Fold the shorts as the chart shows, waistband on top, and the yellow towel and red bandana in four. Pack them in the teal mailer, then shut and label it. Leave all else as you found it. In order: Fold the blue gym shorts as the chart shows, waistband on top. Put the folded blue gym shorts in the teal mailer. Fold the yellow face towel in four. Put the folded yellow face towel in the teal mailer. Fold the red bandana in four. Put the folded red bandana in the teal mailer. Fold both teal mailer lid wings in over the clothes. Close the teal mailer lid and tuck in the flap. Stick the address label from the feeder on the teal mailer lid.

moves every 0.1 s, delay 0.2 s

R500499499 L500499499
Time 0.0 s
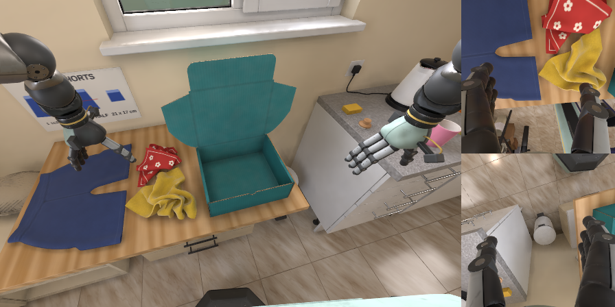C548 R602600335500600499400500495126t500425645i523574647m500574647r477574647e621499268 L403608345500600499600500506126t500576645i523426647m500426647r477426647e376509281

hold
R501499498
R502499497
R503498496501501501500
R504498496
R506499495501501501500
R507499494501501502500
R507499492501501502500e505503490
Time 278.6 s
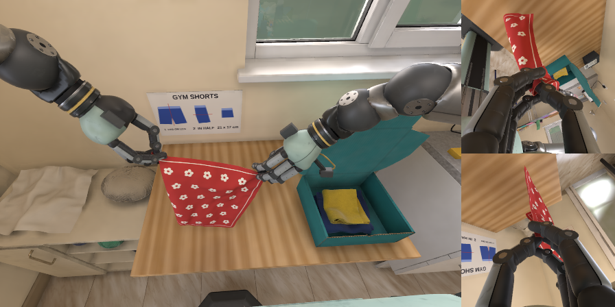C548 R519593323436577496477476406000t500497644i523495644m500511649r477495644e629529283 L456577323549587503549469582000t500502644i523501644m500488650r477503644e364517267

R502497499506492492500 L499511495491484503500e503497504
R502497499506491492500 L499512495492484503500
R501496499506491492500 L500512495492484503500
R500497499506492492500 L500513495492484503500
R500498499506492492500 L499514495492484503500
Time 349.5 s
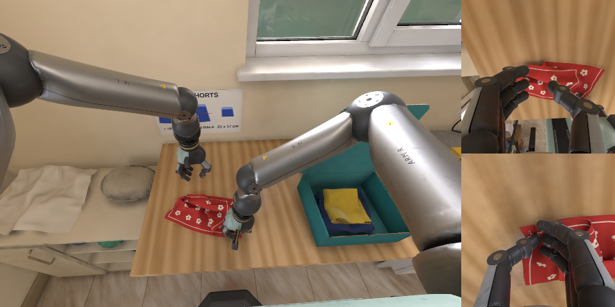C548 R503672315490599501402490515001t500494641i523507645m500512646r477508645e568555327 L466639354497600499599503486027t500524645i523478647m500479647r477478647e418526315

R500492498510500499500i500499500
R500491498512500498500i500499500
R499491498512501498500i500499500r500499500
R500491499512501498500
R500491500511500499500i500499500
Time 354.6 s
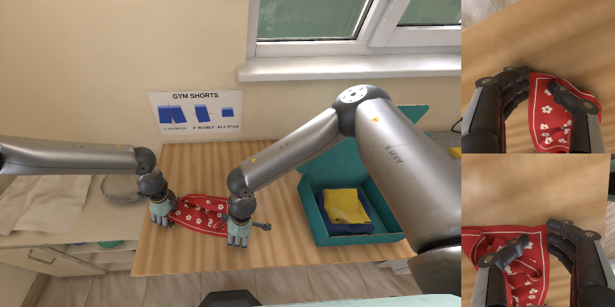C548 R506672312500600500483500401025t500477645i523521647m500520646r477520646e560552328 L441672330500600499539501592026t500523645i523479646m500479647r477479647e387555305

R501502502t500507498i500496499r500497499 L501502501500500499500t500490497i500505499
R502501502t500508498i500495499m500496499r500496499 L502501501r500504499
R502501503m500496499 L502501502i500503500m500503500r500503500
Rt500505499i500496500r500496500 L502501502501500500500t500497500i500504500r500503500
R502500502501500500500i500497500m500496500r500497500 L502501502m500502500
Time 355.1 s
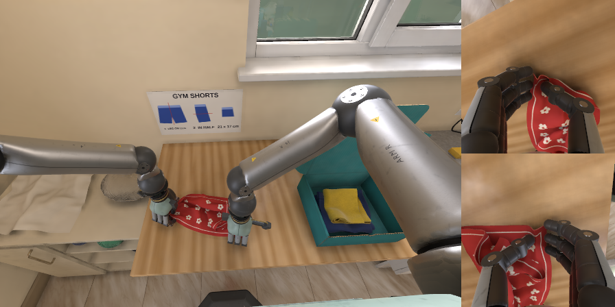C548 R506672314500600500483500401012t500487642i523517645m500517645r477516645e561552328 L441672330500600499539501592010t500512642i523484645m500485645r477485645e387556305

R502500503t500503499i500497500r500497500 L502501502t500498500i500504500m500502500r500503500
Rt500503500i500497500m500497500r500497500 L502500502t500498500m500503500
R501500501501500500500m500497500 Lt500498499i500503500r500503500
R501500501t500503500i500498500r500498500 Lt500497500m500503500
Ri500497500m500497500r500497500 L501500500i500502500r500502500
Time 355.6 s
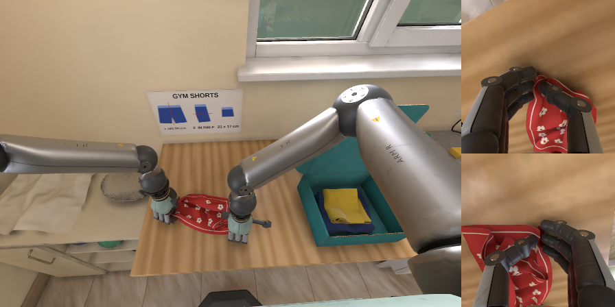C548 R507672315500600501483501401003t500491641i523512645m500512645r477512645e561552328 L442672332500600500539500592004t500509642i523488645m500488645r477488645e388556305

Rt500503500 Li500502500m500502500r500502500
Ri500497500m500496500r500497500 Lt500497499i500502500m500503500r500502500
Rt500503499 Li500502500r500502500
Rt500504498i500498499m500495499r500497499 Lt500497499i500502500r500502500
Ri500498500 Lm500504500
Li500502500r500502500
Rt500504499 Lt500496499m500504499
R501500500 L501500499
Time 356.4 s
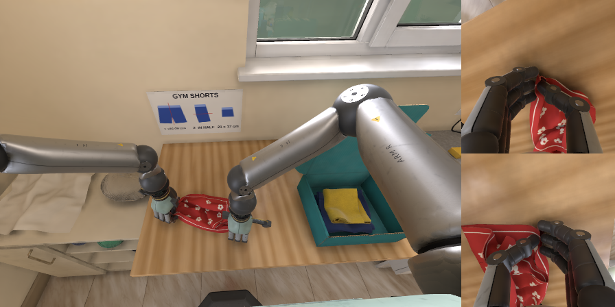C548 R507672315500600501483501401000t500493642i523507645m500511646r477507645e561552328 L442672332500600500539500592000t500507642i523492645m500489646r477492645e388556305

R501497500m500495499 L502497499500498500500i500501500m500505499
R500493500499499500500i500499500m500494499 L502493498500496500500i500501500r500501500
R499489499t500504498r500498500 L502489497499496500500t500495499r500502500
R498485499499498501500m500494498 L500485495499496500500t500495498i500501500
R498480500500497501500t500505498i500499500m500494498 L499480494500494500500i500501500m500506498
R497475502500497500500 L497475493500492500500t500495498i500502500m500507498r500502499
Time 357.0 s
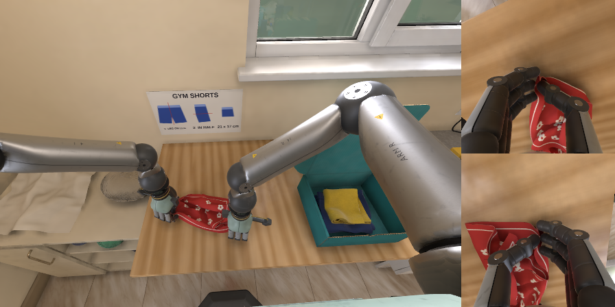C548 R506670315500600500484500401000t500494642i523506645m500511647r477507644e561550327 L442670331500600499535501594000t500507643i523494645m500489646r477494645e388554304

R495470504500496499500r500499500 L495470492500492501500
R493465505500496500500i500499500m500493498e497473497 L493464491500492501500
R493462504500496500500 L491461489499492500500t500494498
R493460504500496500500t500505498r500499500 L491460488499492500500e487477486
R494460502500496500500 L492460488500493500500
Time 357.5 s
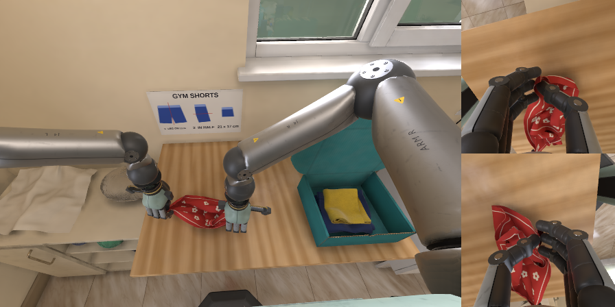C548 R504655317500600500491500400000t500494642i523506645m500511647r477505645e562539327 L440655328500600499522501598000t500507643i523496645m500489647r477496644e382547300

R495460501500496500500i500499500 L493460489500493500500t500494497i500501500m500508498r500501500
R496462500500497502500t500506498r500499500 L493461490499494499500e488478483
R495462499499498503500 L494462490499495497500e489474480
R496462498499498503500 L495462490499496496500r500501500e489478478
R496462497500497504500i500499499m500492497 L495461490500496497500t500493497i500501500m500509497e488483477
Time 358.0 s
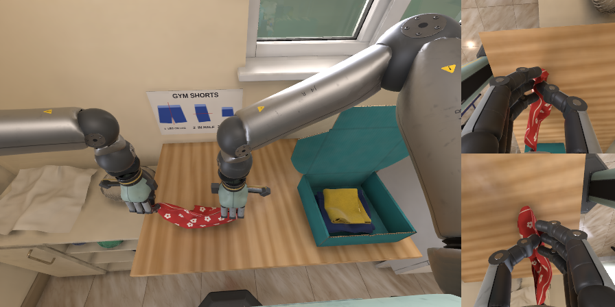C548 R500633319498600500498500400000t500494643i523505645m500511647r477505645e565524323 L435633322501600499508500600000t500506643i523496645m500489647r477496644e374535290

R496461497500497504500t500506497m500491497r500499499 L494461489500496497500e490480476
R496461497500498503500r500499500 L495461489499495496500r500501500e491482475
R496460496500498503500 L495459490499495496500e492483475
R496460495500498504500 L495459490500496497500e494483475
R497458495500498504500 L496458490500496497500r500501500e495483475
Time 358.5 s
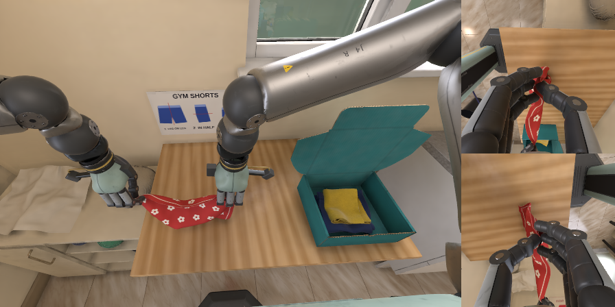C548 R497612318492600500502500400000t500495643i523503644m500511647r477504644e571512318 L431612317509600500499500600000t500506643i523497645m500489648r477497645e366524276

R498465494499498503500 L497465491499496497500e497485479
R499481496 L499480495
L501495498i500501500
R501501501
hold
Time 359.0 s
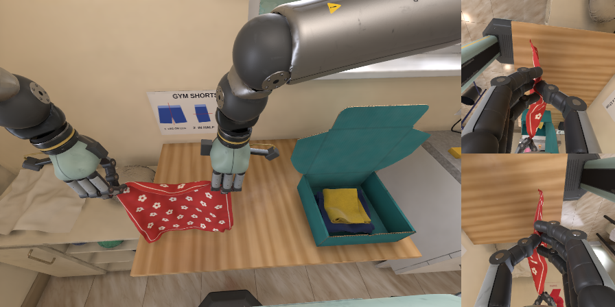C548 R494594316486599499505500400000t500495643i523503644m500511647r477503645e577503313 L428593313514599500492501600000t500505643i523497645m500489648r477498645e363516264

hold
hold
R502499497 L502498497
R503499497 Lm500510496
hold
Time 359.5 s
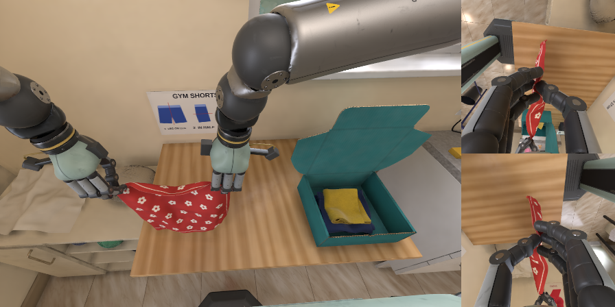C548 R494594316486599499505499400000t500495643i523503644m500511647r477503645e577504312 L429594313514599500493501600000t500505643i523498645m500489648r477498645e364516263

hold
hold
hold
hold
hold
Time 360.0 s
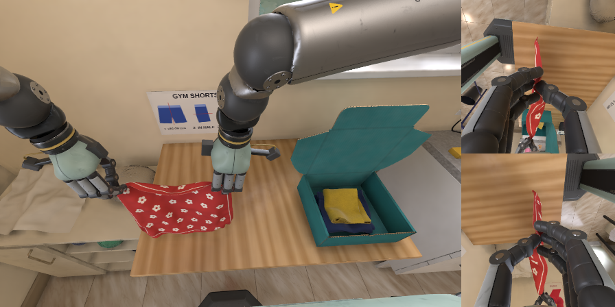C548 R495594316486599499505500400000t500495643i523503644m500511647r477503645e577504312 L429593313514599500493501600000t500505643i523498645m500489648r477498645e364516264

hold
hold
hold
hold
hold
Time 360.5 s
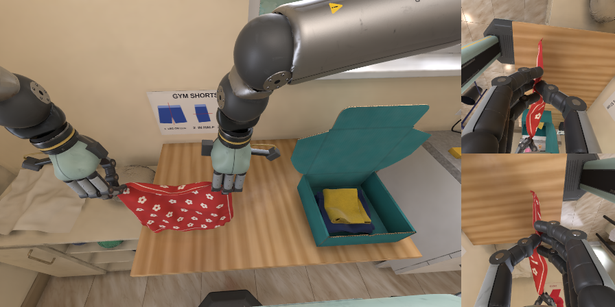C548 R495594316486599499505500400000t500495643i523503644m500511647r477503645e577504312 L429593313514599500493501600000t500505643i523498645m500489648r477498645e364516264

hold
hold
hold
hold
hold
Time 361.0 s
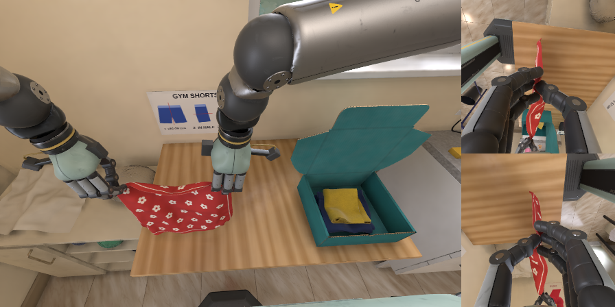C548 R495594316486599499505500400000t500495643i523503644m500511647r477503645e577504312 L429593313514599500493501600000t500505643i523498645m500488648r477498645e364516264

hold
hold
hold
hold
hold
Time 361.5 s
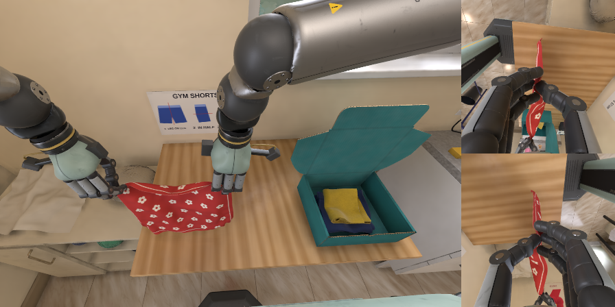C548 R495594316486599499505500400000t500495643i523503644m500511647r477503645e577504312 L429593313514599500493501600000t500505643i523498645m500488648r477498645e364516264

hold
hold
hold
hold
hold
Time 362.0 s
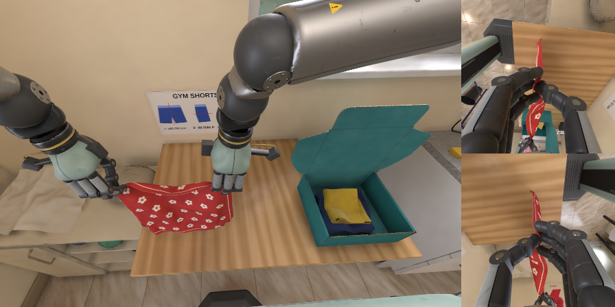C548 R495594316486599499505500400000t500495643i523503644m500511647r477503645e577504312 L429593313514599500493501600000t500505643i523498645m500488648r477498645e364516264

hold
hold
hold
hold
hold
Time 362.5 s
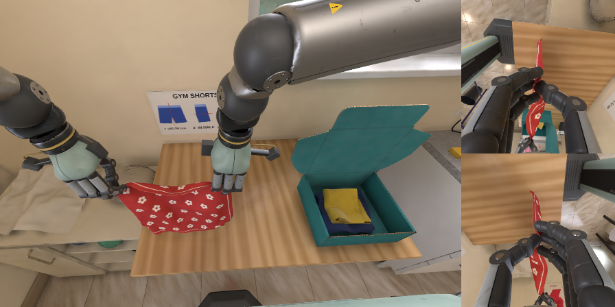C548 R495594316486599499505500400000t500495643i523503644m500511647r477503645e577504312 L429593313514599500493501600000t500505643i523498645m500488648r477498645e364516264

hold
hold
hold
hold
R501503500 L500503499500500501500
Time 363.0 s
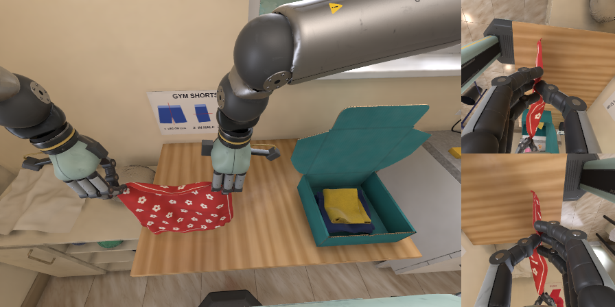C548 R495594316486599499505500400000t500495643i523503644m500511647r477503645e577504312 L429593313514599500493501600000t500505643i523498645m500488648r477498645e364516264

R502506501501500499500 L499506500
R503507503501500498500 L499507502500500501500
R502507505 L498507504500500502500
R501508506500500499500 L498508506
R502508508500500498500 L499508507500500502500
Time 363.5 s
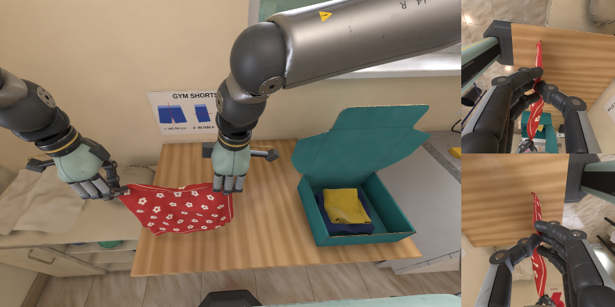C548 R495597317488599499505500400000t500495643i523503644m500511647r477503645e576504313 L428596314513599500493501600000t500505643i523498645m500488648r477498645e364517265

R502508510 L500508510
R501508513500500499500 L500508513501500502500
R501508518501500499500 L499508518501500502500
R501509522501500499500e491503504 L499508521e512495516
R500510523500500498500 L499510523500500502500e513495519
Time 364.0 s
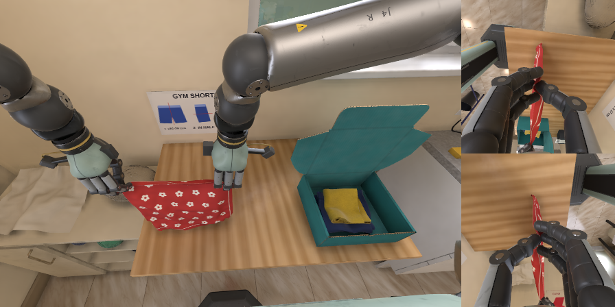C548 R495601324491600499505500400000t500495643i523503644m500511647r477503645e573507315 L427601320509600500493501600000t500505643i523498645m500488648r477498645e366517270

R499511523 L499511523
R499513524501500499500 L499513523500500502500
R499515524501500499500 L499515523
R500518524501500499500 L500518523501500501500
R500521523501500499500 L499521524501500502500
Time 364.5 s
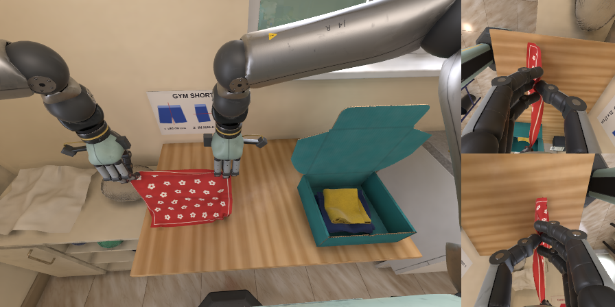C548 R495608337494600499506500400000t500495643i523503644m500511647r477503645e568510317 L425608333506600499493502600000t500505643i523498645m500488648r477498645e373516280

R499522522501500498500 L499522522
R500523521 L500523521500500502500
R500523519500500499500 L500523518
R500523517500500499500 L500523516501500502500e510518518
R500525514501500499500 L499524514
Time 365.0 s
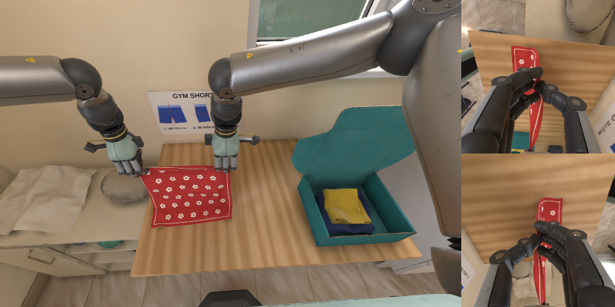C548 R494621350497600499506500400000t500495643i523503644m500511647r477503645e560517321 L425621346503600498493502600000t500505643i523498645m500489648r477498645e380520291

R499526513501500499500 L499526513
R500527512501500498500e482516504 L500527512501500502500
R500526510 L501526510
R501515505 L501515505500500501500e506514509
hold
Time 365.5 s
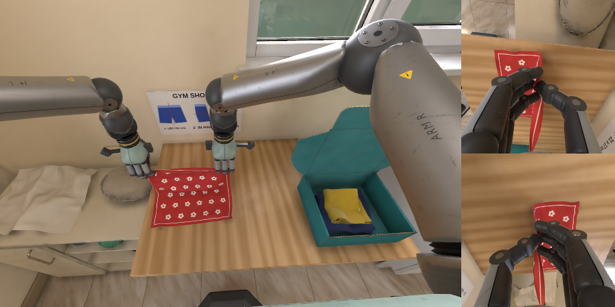C548 R494635358500600500506500400000t500495643i523503644m500511647r477503645e552526324 L424636354501600499493501600000t500505643i523498645m500489648r477498645e385529299

R501499498 L501498498
hold
hold
hold
R501499500 L501500501
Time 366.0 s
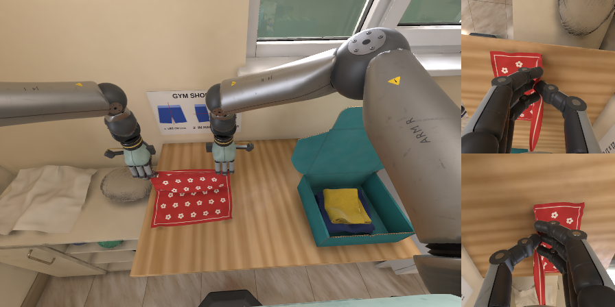C548 R494638359500600500506500400000t500495643i523503644m500511647r477503645e550529325 L424638355500600499493501600000t500505643i523498645m500489648r477498645e386532301

R501499500 L501499501
R501499500
hold
hold
hold
hold
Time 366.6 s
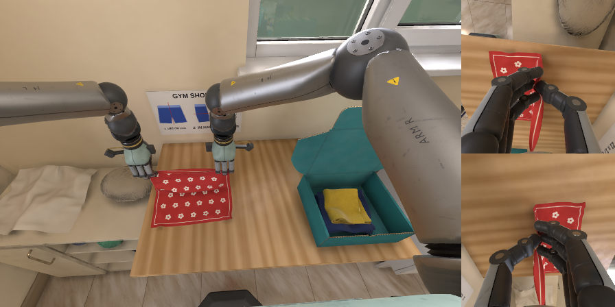C548 R493638360500600500506500400000t500495643i523503644m500511647r477503645e550529325 L424638355500600499493501600000t500505643i523498645m500489648r477498645e386532301

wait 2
R502505496 L501505494
R503511493 L502511489
R503512486502501500500 L503512482503500501500
R503510480505501500500 L504510476505500501500
R503510474506500501500 L505510471506499500500
R504512470506500501500 L505512468506499500500
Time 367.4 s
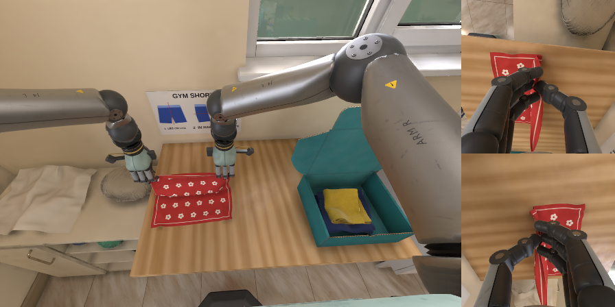C548 R494642356500600501505501400000t500495643i523503644m500511647r477503645e551531325 L424642351500600501493499600000t500505643i523498645m500489648r477498645e384534299

R504517470506500500500 L504516468505500500500e484519487
R504523472506500500500 L504522469505500500500e484522487
R503526474505500501500 L503526471506500501500
R502526476505500501500 L503526475506500501500e491522491
R503524480504500500500 L504523479e493524493
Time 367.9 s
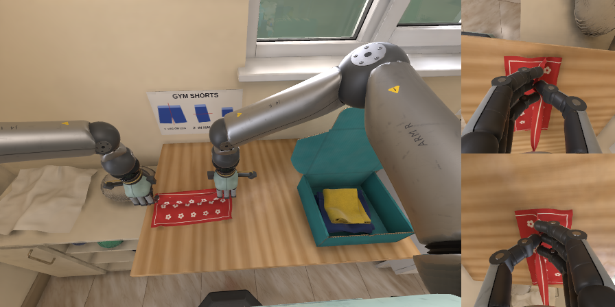C548 R495651342500599513505513401000t500495643i523503644m500511647r477503645e554535327 L426651335500599511492489599000t500505643i523498645m500488648r477498645e374542292

R503521483502500500500 L503520482502500500500e496520494
R502518486502500500500 L502518486502500500500
R502519488 L502518487502500500500
R502517491501500501500 L502516490
R502513494502500501500 L502513494502500500500
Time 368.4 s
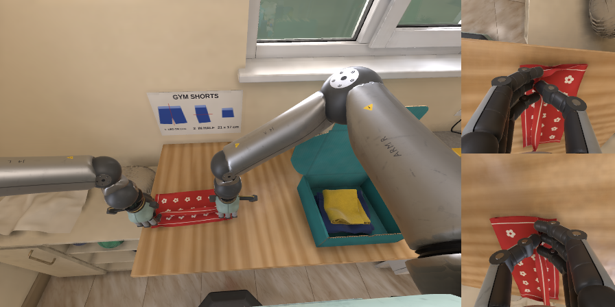C548 R496665332499598519505519402000t500495643i523503644m500511647r477503645e551545327 L427665325499598518492482598000t500505643i523498645m500488648r477498645e370553288

R502507497e501510501 L501508497
R501502498e502506501
Re501502501
L501498499
hold
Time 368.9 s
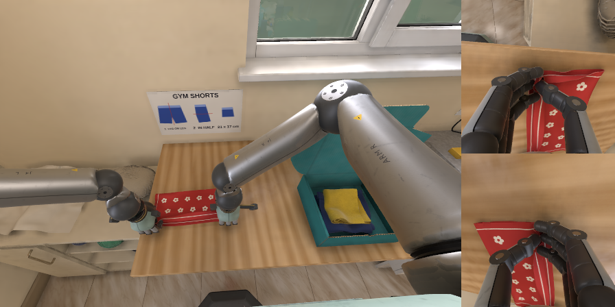C548 R496670330499598521505521402000t500495643i523503644m500511647r477503645e551550328 L428670322499598520492480598000t500505643i523498645m500488648r477498645e370557287

hold
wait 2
R501500498 L501499498
R501500497t500503498i500501501m500493497r500501500 L501499497t500497498i500498500m500508497r500499500
R501499497t500497501i500505502m500497499r500505501 L501499497t500503501i500493501m500503498r500494501
R501499496t500494502i500506502m500498499r500506502 L501499497t500505502i500493502m500503499r500494502
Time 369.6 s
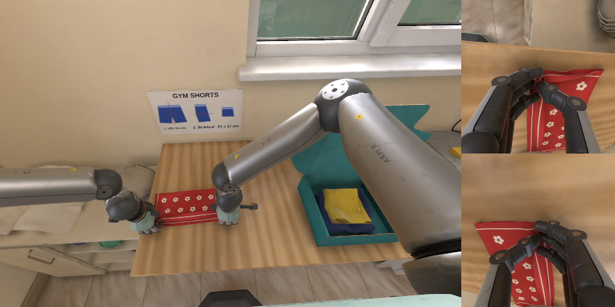C548 R496670330499598521505521402000t500495643i523503644m500511647r477503645e551549328 L428670322499598520492480598000t500505643i523498645m500488648r477498645e370556287

R501499496t500490502i500509502m500502499r500509502 L502499496t500509502i500491502m500499499r500491502
R501499496499500500500t500493502i500504501m500500499r500504501 L502499495499500501500t500507502i500496501m500501499r500496501
R501499496t500494501i500505501m500504500r500505500 L501499495t500508501i500495500m500497499r500494500
R501498496499500500500t500498500i500502500m500501500r500502500 L501498496t500502500i500499500m500499500r500498500
R501498495t500496500i500505500m500505500r500505500 L501498496499500500500t500504500i500496500m500496500r500496500e501497502
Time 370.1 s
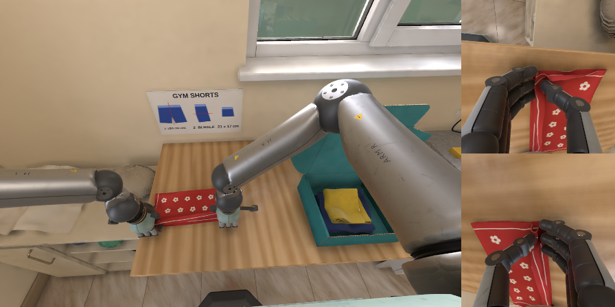C548 R496670328499598520505520402007t500487645i523511647m500511646r477511647e551549328 L428670320498598519493481598006t500513645i523489646m500489647r477490647e370556287

R501497496499500500500t500499500i500501500m500501500r500501500 L501497497t500501499i500498500m500498500r500498500e500496502
R503493497497500500500t500496500i500504500m500504500r500504500 L501493498497500500500t500504500i500495500m500495500r500495500e500494503
R504488499495500500500t500498500i500501500m500502500r500501500 L500487499495500499500t500501500i500498500m500498500r500498500e501490502
R505482499495500500500t500495500i500505500m500505500r500505500 L500481500495500499500t500504500i500495500m500496500r500496500e500487501
R507477499495500499500t500499500i500501500m500501500r500501500 L500477500494500500500t500502500i500498500m500498500r500498500e500487502
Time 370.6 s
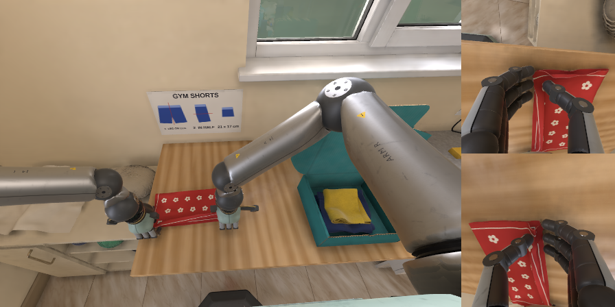C548 R497668326499599516505516402014t500483645i523515647m500515646r477515647e552548328 L428668319499599515493485599014t500517645i523485646m500485646r477485646e370555288

R510473501494500499500t500496500i500504500m500504500r500504500 L500473504494500500500t500505500i500495500m500495500r500495500
R512472504493500500500t500499500i500501500m500501500r500501500 L500472508493500500500t500502500i500499500m500498500r500499500
R516470506493500500500t500495500i500505500m500505500r500505500 L500469512493500500500t500505500i500496500m500496500r500496500
R517468508494500499500t500495500i500505500m500505500r500505500 L501468515494500500500t500505500i500495500m500495500r500495500
R511479505496500499500 L501479510496500500500m500496500
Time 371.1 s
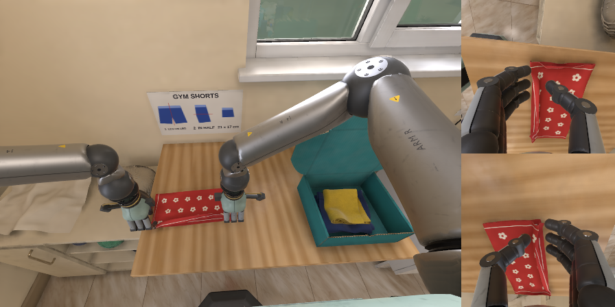C548 R502655327499600505505505400022t500480645i523519647m500519646r477519647e560540327 L427655321500600504492496600023t500521645i523481646m500480647r477481646e371548288

Lr500497500
hold
hold
L501500499500500500500
L501499499
